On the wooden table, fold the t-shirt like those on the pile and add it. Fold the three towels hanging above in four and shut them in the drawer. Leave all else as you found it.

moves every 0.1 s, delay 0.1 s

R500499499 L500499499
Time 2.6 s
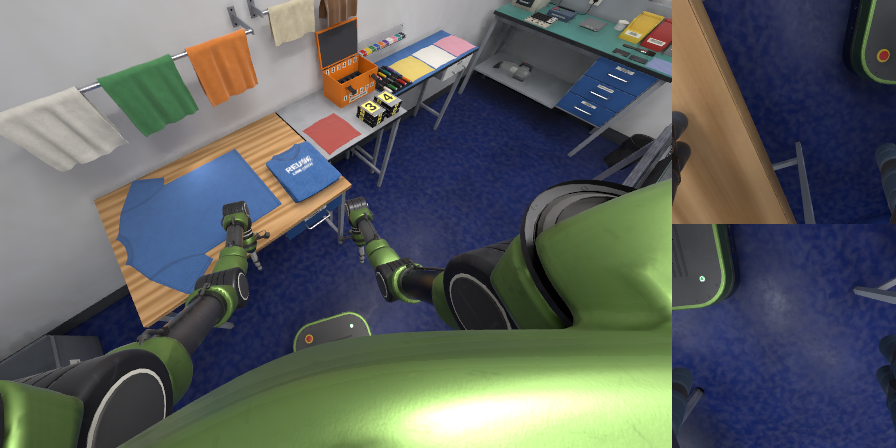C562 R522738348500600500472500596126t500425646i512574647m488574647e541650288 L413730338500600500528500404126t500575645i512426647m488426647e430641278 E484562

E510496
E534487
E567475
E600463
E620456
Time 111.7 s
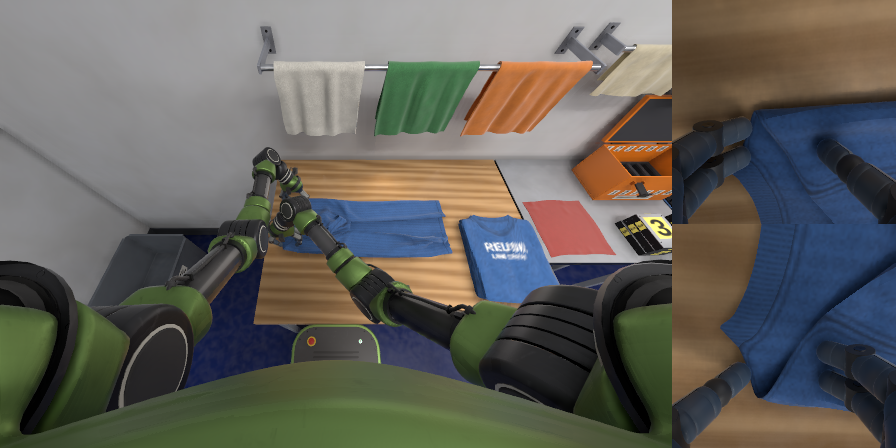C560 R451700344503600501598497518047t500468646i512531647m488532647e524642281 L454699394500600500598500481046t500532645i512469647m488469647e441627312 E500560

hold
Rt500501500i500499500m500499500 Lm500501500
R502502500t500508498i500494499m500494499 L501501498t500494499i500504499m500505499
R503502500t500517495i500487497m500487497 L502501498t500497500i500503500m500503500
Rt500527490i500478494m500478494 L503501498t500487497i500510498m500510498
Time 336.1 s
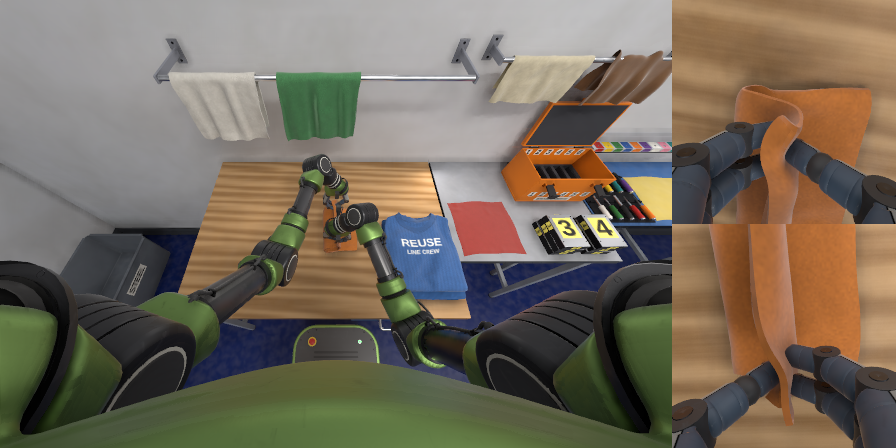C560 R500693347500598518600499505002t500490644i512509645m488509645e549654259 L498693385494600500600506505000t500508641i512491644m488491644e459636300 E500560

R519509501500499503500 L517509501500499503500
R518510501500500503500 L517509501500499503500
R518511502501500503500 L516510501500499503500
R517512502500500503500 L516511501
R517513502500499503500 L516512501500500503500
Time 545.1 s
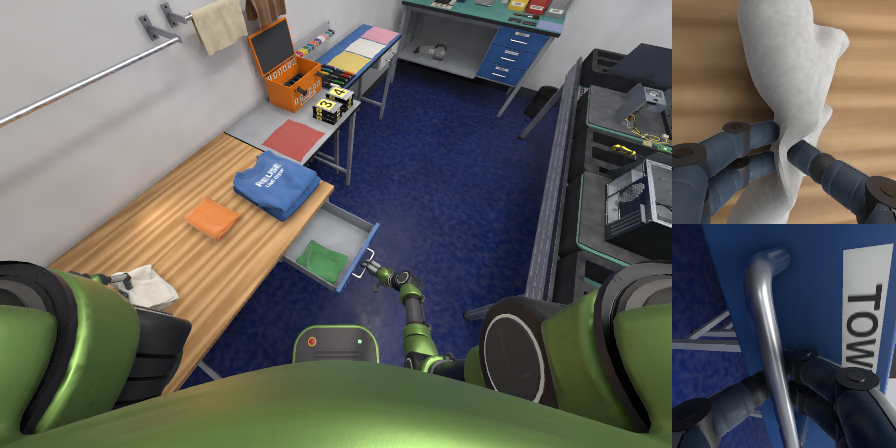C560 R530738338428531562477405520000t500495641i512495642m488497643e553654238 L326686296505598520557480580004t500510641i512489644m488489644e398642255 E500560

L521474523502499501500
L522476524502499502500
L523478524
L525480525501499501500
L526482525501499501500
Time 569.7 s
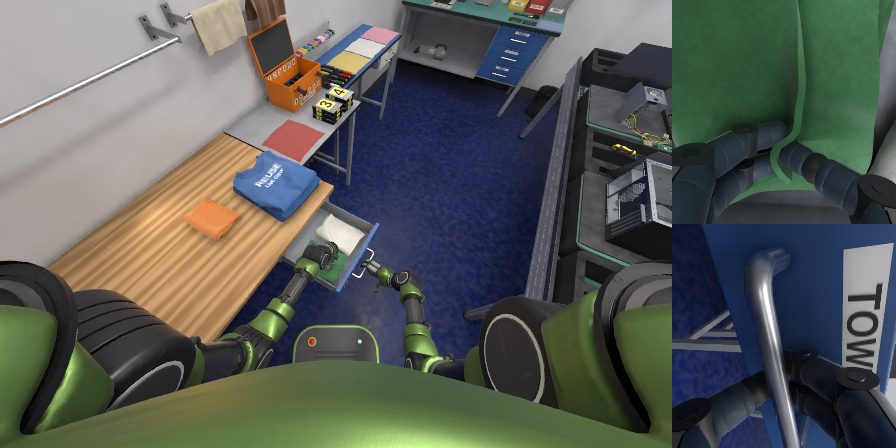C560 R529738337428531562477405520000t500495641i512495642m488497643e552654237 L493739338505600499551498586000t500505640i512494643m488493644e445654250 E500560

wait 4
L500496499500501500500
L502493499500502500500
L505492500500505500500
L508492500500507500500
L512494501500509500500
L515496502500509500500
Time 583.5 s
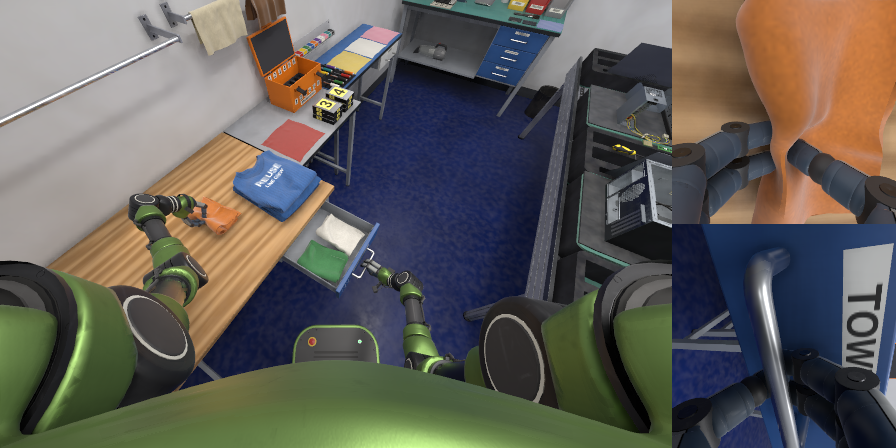C560 R530738337428531562476405520000t500495641i512495642m488497643e553654237 L358700373508599513551485585004t500509641i512488644m488489644e403633289 E500560

L511463510
L512463509
L513463508501500499500
L514464505
L516465503
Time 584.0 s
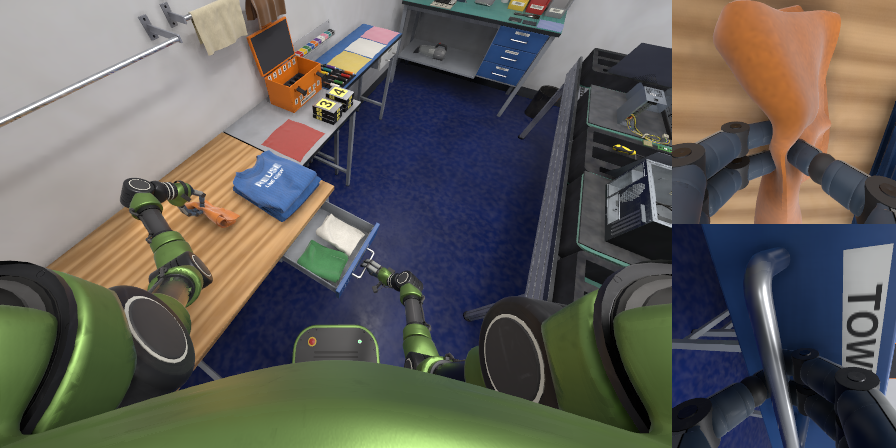C560 R530738337428531562477405520000t500495641i512495642m488497643e552654237 L361686377508599514551484585004t500509641i512488644m488489644e405634289 E500560

L519466500
L521467498
L525470495501500499500t500476486
L528473493
L531479490
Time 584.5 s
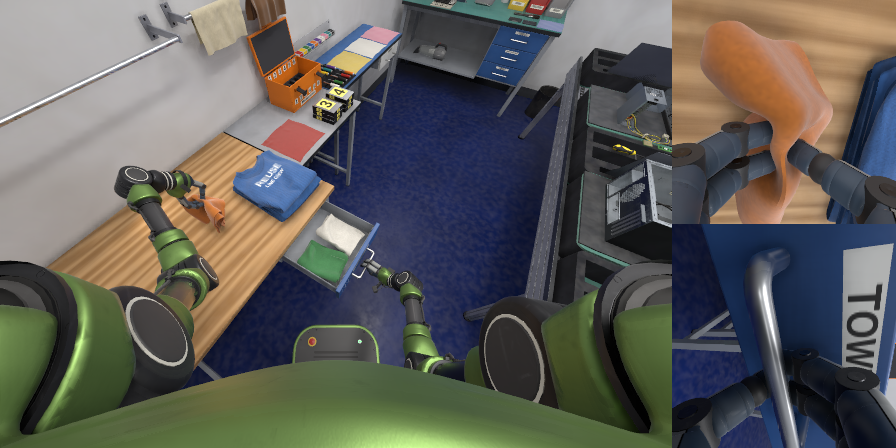C560 R530738337428531562477405520000t500495641i512495642m488497643e552654237 L369674377508599514551483585004t500509641i512488644m488489644e409636288 E500560

L533483489
L534488486m500520491
L535490485
L535492483i500522490
L535493483
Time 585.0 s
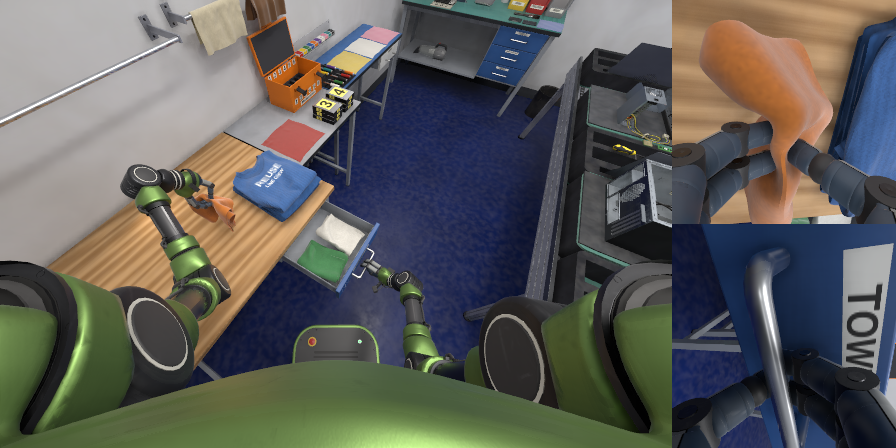C560 R530738337428531562477405520000t500495641i512495642m488497643e552654237 L381669373509599515550483585004t500509641i512488644m488489644e415642284 E500560

L535494482m500520490
L535495482
L535496482
L534496482
L534497481
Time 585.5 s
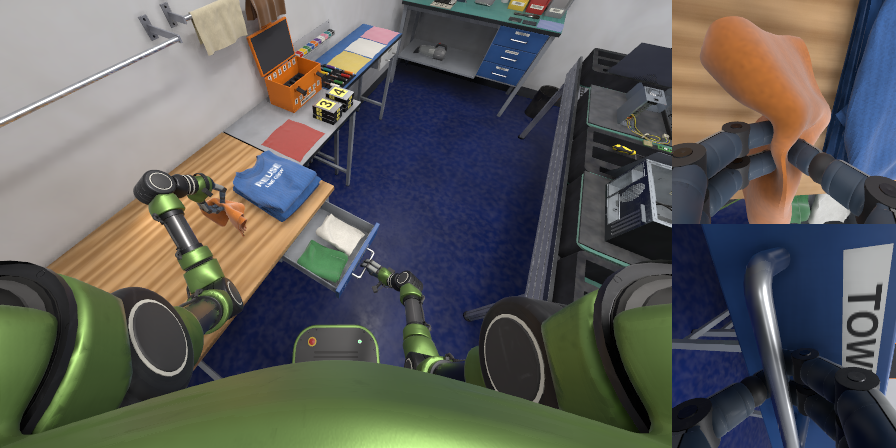C560 R529738337428531562477405520000t500495641i512495642m488497643e552654237 L394667367509599515550483585004t500510641i512488644m488489644e423647277 E500560

L533497481
L529498483
L524498487
L516499491
hold
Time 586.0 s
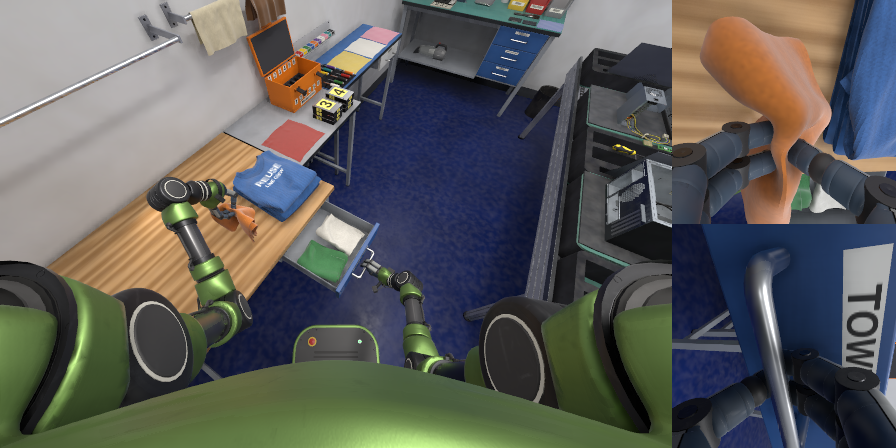C560 R529738337428531562477405520000t500495641i512495642m488497643e552654237 L405667361509599515550483585004t500510641i512488644m488489644e430650270 E500560

hold
hold
hold
hold
hold
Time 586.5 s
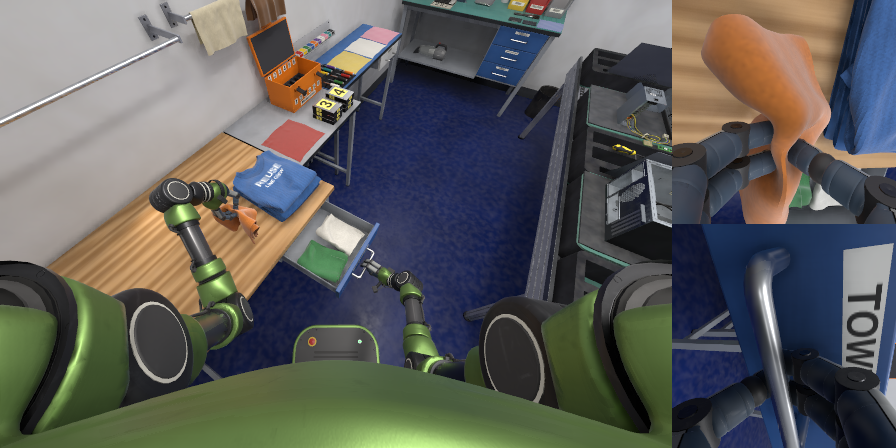C560 R529738337428531562477405520000t500495641i512495642m488497643e552654237 L407667361509599515550483585004t500510641i512488644m488489644e431651269 E500560

hold
hold
hold
hold
hold
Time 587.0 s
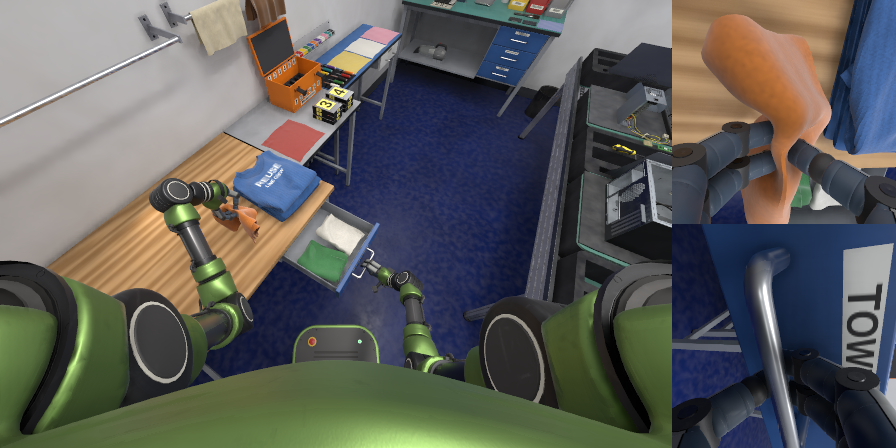C560 R529738337428531562477405520000t500495641i512495642m488497643e552654237 L407667361509599515550483585004t500510641i512488644m488489644e431651269 E500560

hold
hold
hold
hold
hold
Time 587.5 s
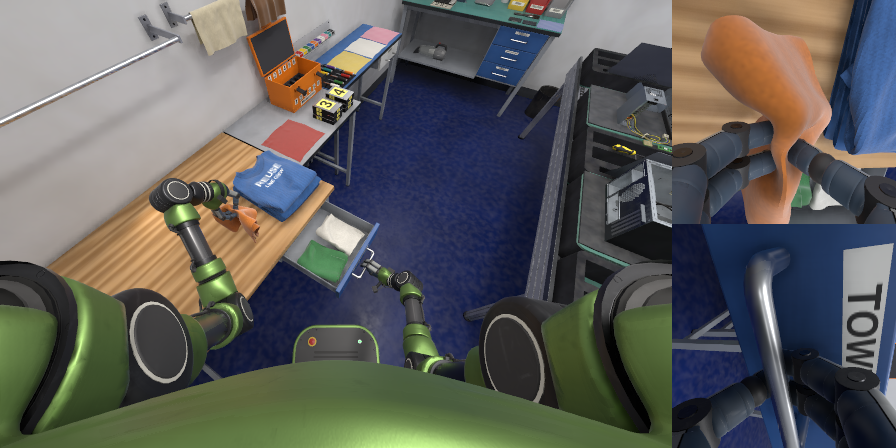C560 R529738337428531562477405520000t500495641i512495642m488497643e552654237 L407667361509599515550483585004t500510641i512488644m488489644e431651269 E500560

hold
hold
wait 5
L507499495
L514499491
L525499485
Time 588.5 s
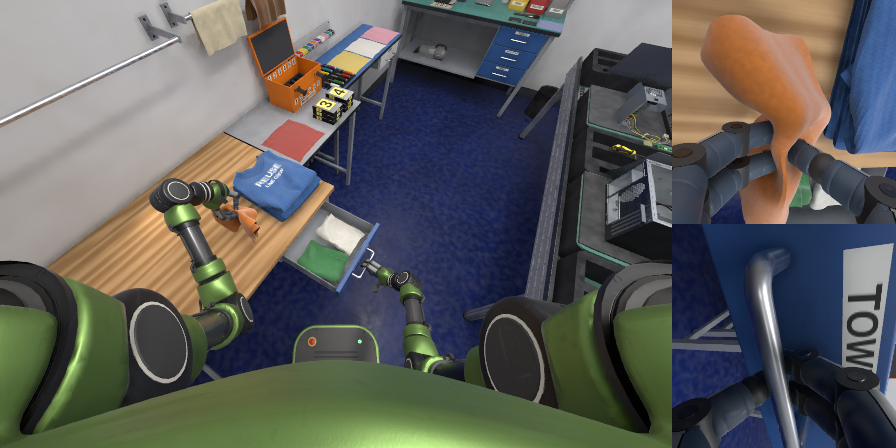C560 R529738337428531562477405520000t500495641i512495642m488497643e552654237 L407667360509599515550483585004t500510641i512488644m488489644e431651269 E500560

L533498480
L539498477
L542498477500500499500
L543499477
L543499478
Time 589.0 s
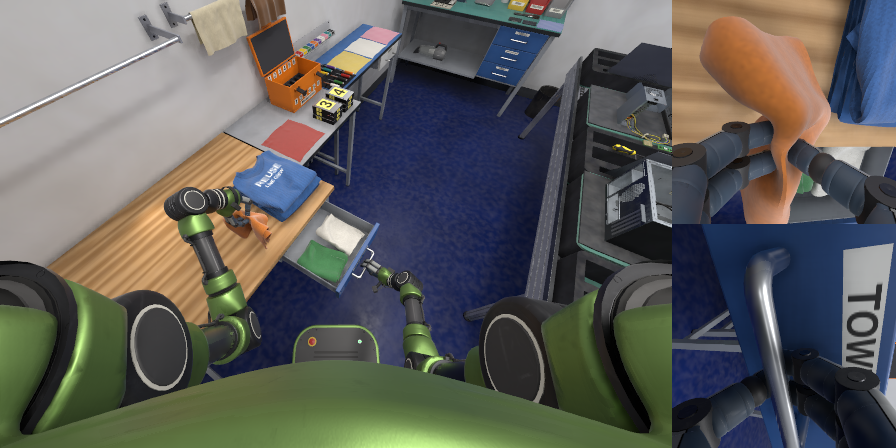C560 R529738337428531562477405520000t500495641i512495642m488497643e552654237 L420666353509598515550483585004t500510641i512488644m488489644e437653261 E500560

L544499478
L544499479500501499500
L545499479
L545499480
L546499483500500499500
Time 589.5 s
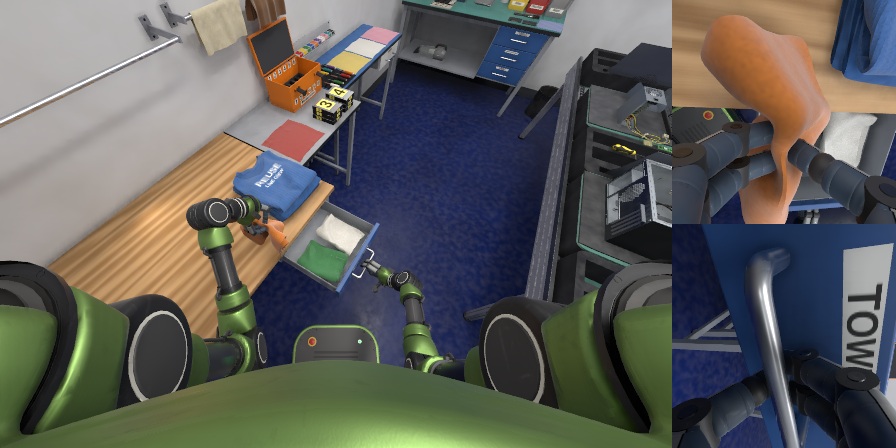C560 R529738337428531562477405520000t500495641i512495642m488497643e552654237 L437666346510598515551483584004t500510641i512488644m488489644e443654250 E500560

L546500485
L547500488
L547501491500500499500
L548501494
L548501498500501498500
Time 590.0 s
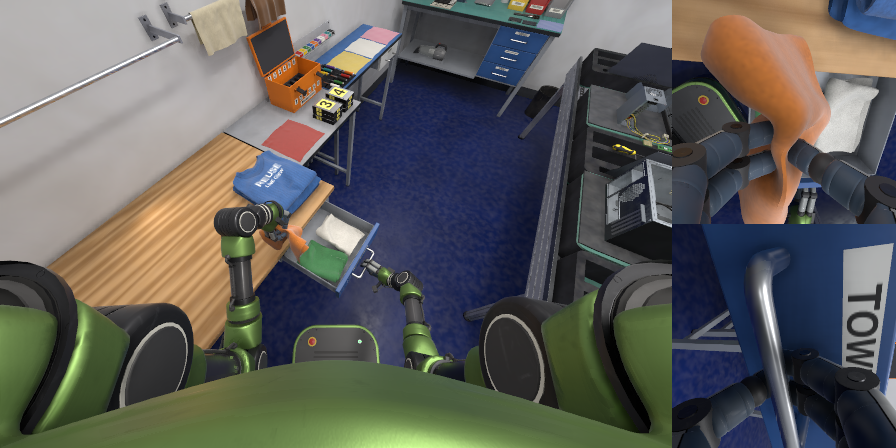C560 R529738337428531562477405520000t500495641i512495642m488497643e552654237 L455667341510598514550483585004t500510641i512488644m488489644e444654242 E500560

L547502503
L546502508
L545503514
L543503519501500499500
L541504524
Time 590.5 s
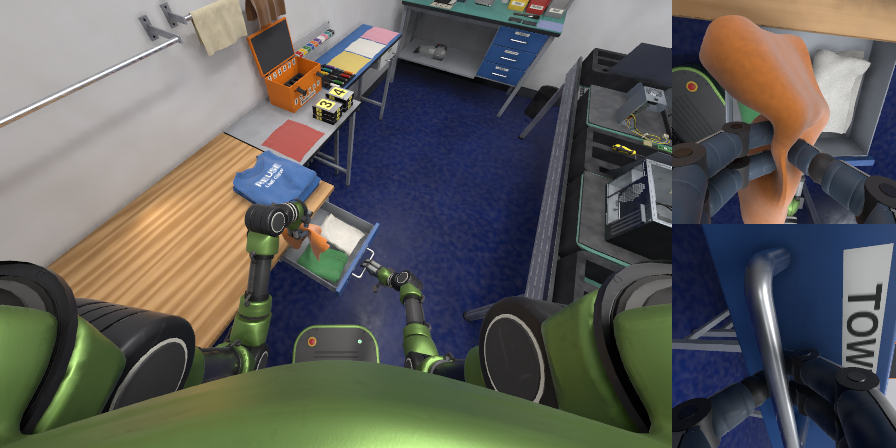C560 R529738337428531562477405520000t500495641i512495642m488497643e552654237 L473668344511598513551483584004t500510641i512488644m488489644e443655245 E500560

L538503527502500498500
L536504530
L535504531
L533505533502500499500
L532505534
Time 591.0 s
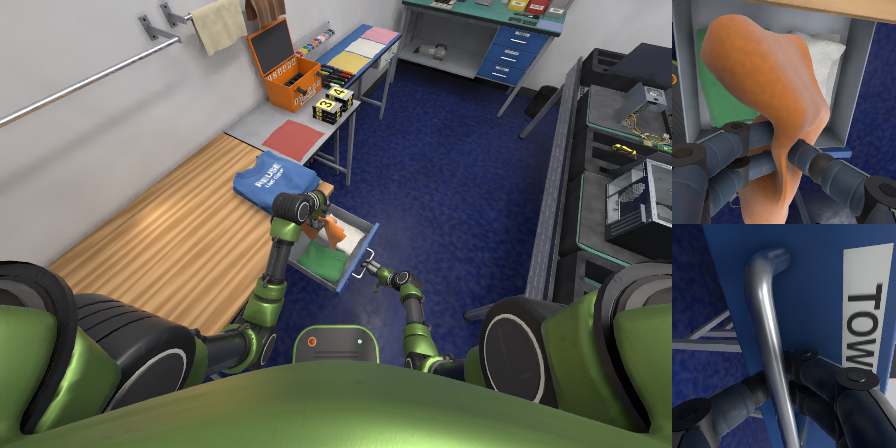C560 R529738337428531562477405520000t500495641i512495642m488497643e552654237 L487670355513598515550481584004t500510641i512488644m488489644e447654256 E500560

L529505536502500499500
L528505537502500498500
L526505538503500498500
L525506538503500498500
L525506538503500498500
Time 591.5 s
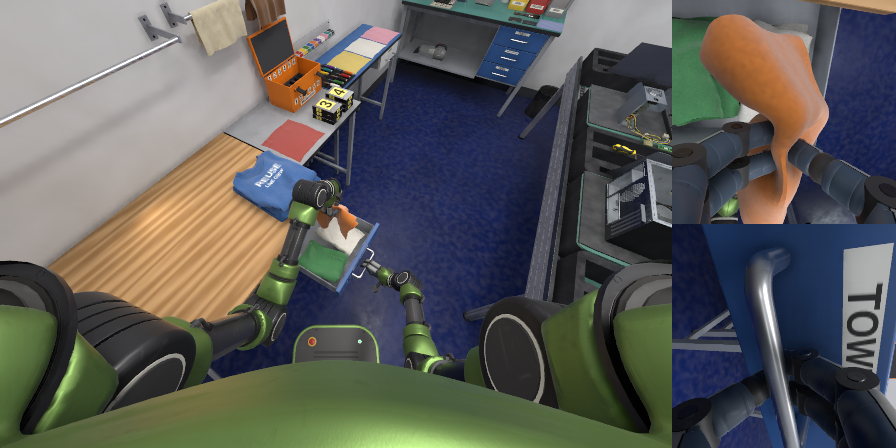C560 R529738337428531562477405520000t500495641i512495642m488497643e552654237 L498673370514598517550479584004t500510641i512488644m488489644e452651269 E500560

L525506539503500498500
L525506539503500498500
L525507539503500499500
L525508538503500499500
L524508538504500498500
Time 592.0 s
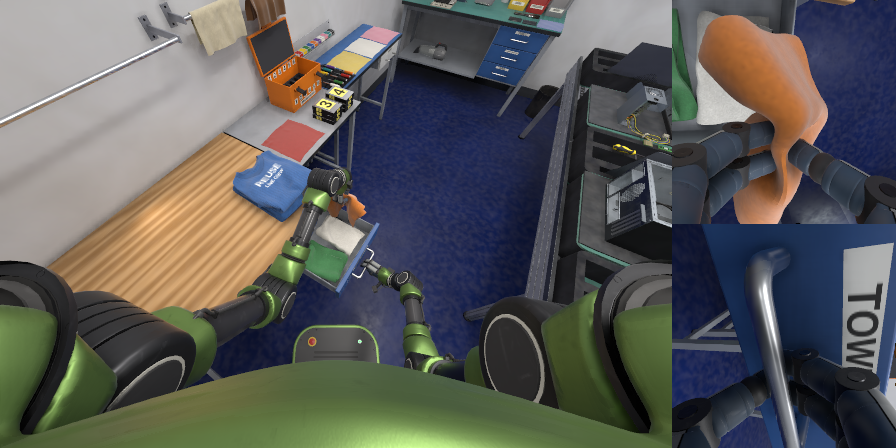C560 R529738337428531562477405520000t500495641i512495642m488497643e552654237 L508676386516597519550475583004t500510641i512488644m488489644e458647281 E500560

L524509538504500498500
L524509538504500497500
L524509538504500498500
L524510538505500497500
L523512537506500497500
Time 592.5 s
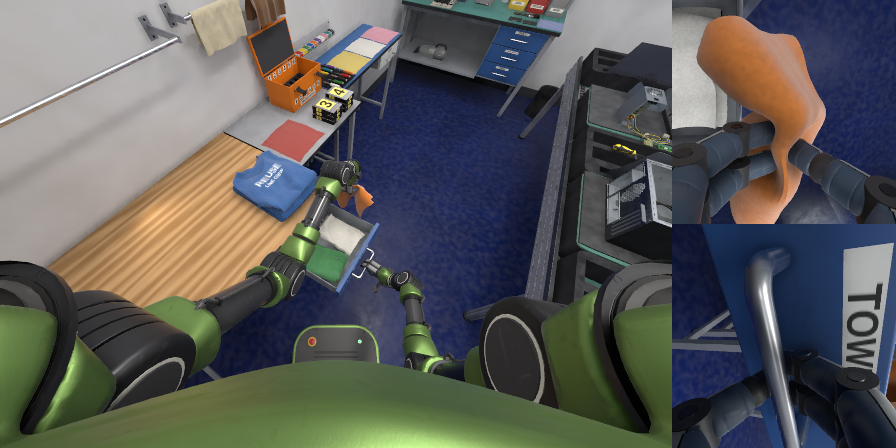C560 R529738337428531562477405520000t500495641i512495642m488497643e552654237 L517680401518596523549471582004t500510641i512489644m488489644e464639293 E500560

L521517534506500497500
L516525526505500497500
L510534516504500497500
L504542507
L501544502503500499500
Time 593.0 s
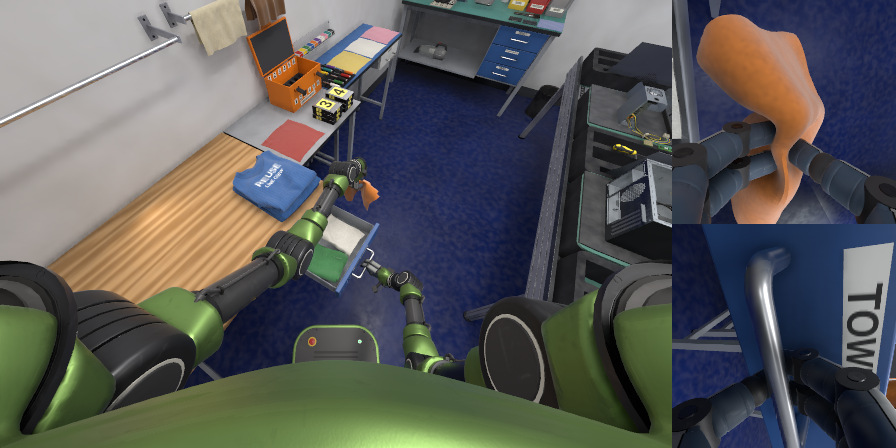C560 R529738337428531562477405520000t500495641i512495642m488497643e552654237 L524689412521593528548465580004t500510642i512489644m488489644e469630303 E500560

L500539500
L500531499
L499519499
hold
L499502498
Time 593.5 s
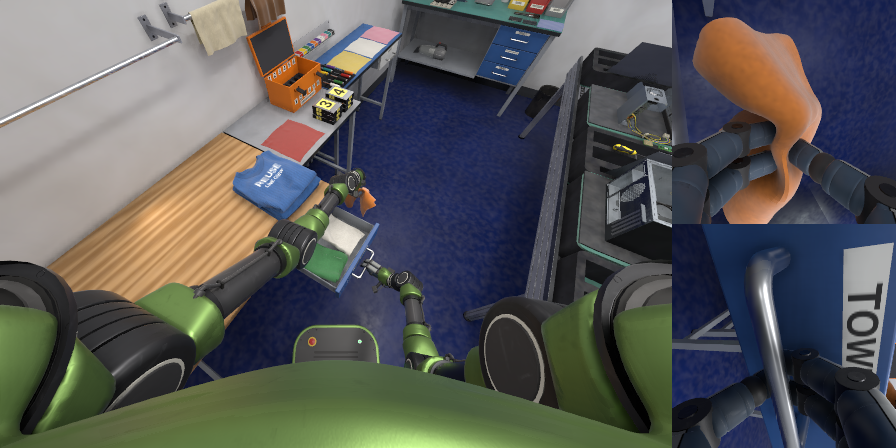C560 R529738337428531562477405520000t500495641i512495642m488497643e552654237 L524702413522593530548463579004t500510642i512489644m488489644e471625308 E500560

hold
hold
hold
hold
L499498497
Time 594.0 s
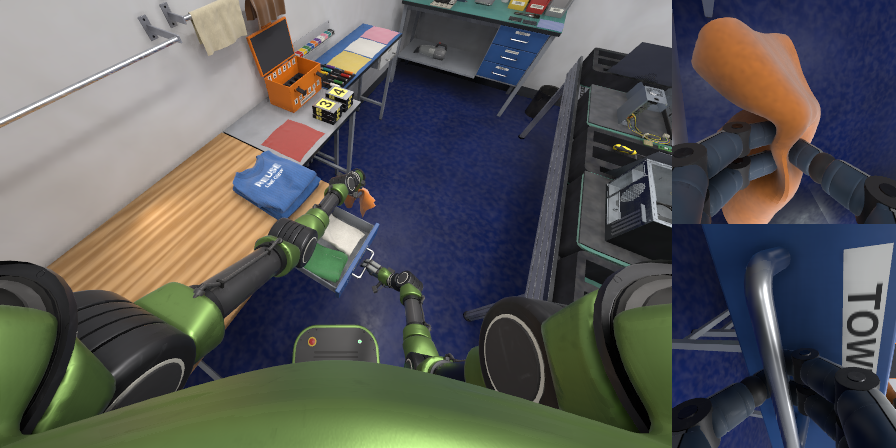C560 R529738337428531562477405520000t500495641i512495642m488497643e552654237 L524703413522593530548463579004t500510642i512489644m488489644e471624309 E500560

L498498496
hold
hold
hold
hold
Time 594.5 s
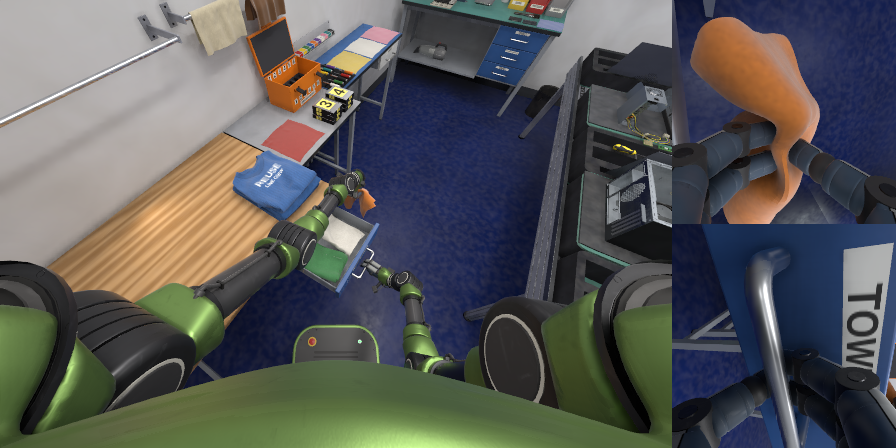C560 R529738337428531562477405520000t500495641i512495642m488497643e552654237 L524703413522593530548463579004t500510642i512489644m488489644e471625308 E500560

hold
hold
hold
hold
hold
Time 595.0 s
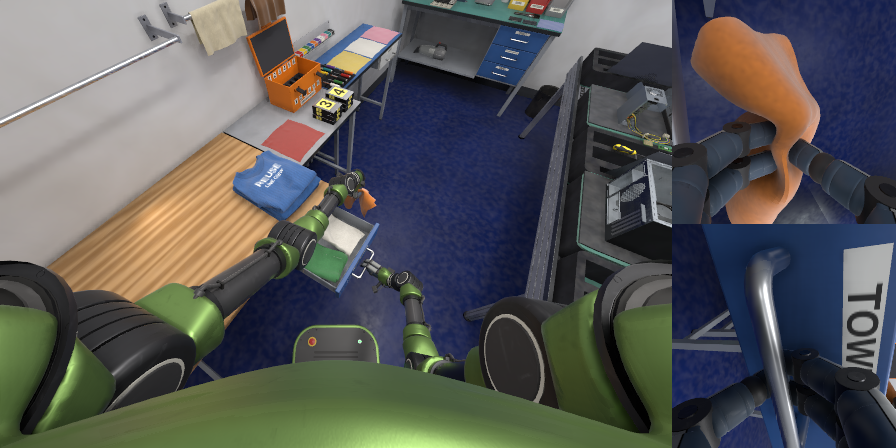C560 R529738337428531562477405520000t500495641i512495642m488497643e552654237 L524703413522593530548463579004t500510642i512489644m488489644e471625308 E500560

hold
hold
hold
hold
hold
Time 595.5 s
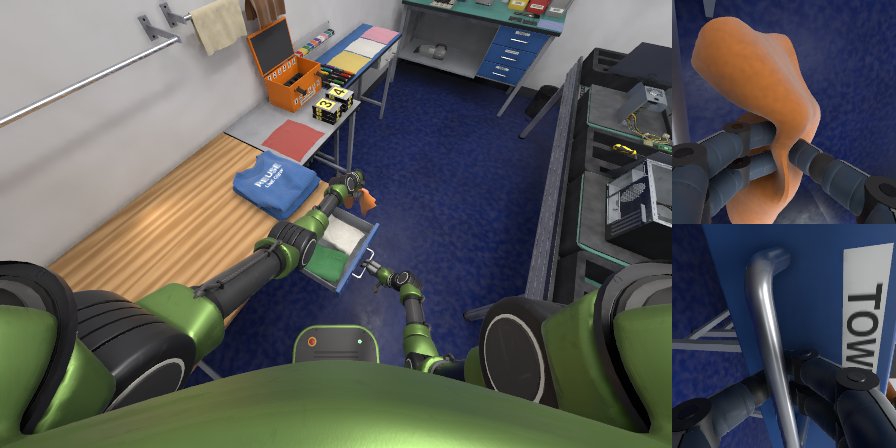C560 R529738337428531562477405520000t500495641i512495642m488497643e552654237 L524703413522593530548463579004t500510642i512489644m488489644e471625308 E500560

hold
hold
hold
hold
hold
hold
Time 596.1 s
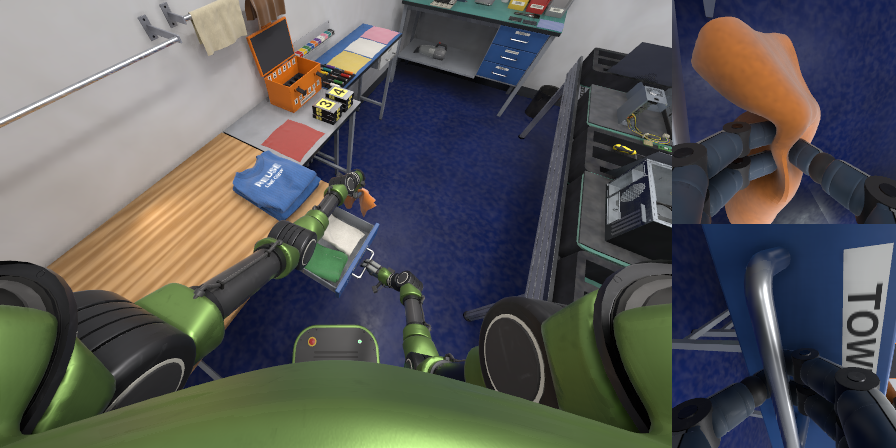C560 R529738337428531562477405520000t500495641i512495642m488497643e552654237 L524703413522593530548463579004t500510642i512489644m488489644e471625308 E500560

hold
hold
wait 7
L500501498
L499506497501500499500
L498512495
